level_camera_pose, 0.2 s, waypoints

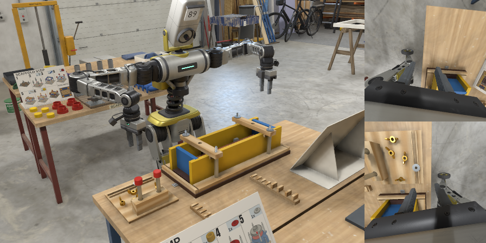R -227 629 1259, 0 100 1, -73 0 69, 47. L 424 573 1745, 0 100 0, 45 0 -89, 50. Base. Camera 1604, -2 39 92, 100 5 0
R443657565500600501427500569047 L606643686500600500545500411050 B500500500

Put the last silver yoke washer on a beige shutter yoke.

R443672559500600500425500567047
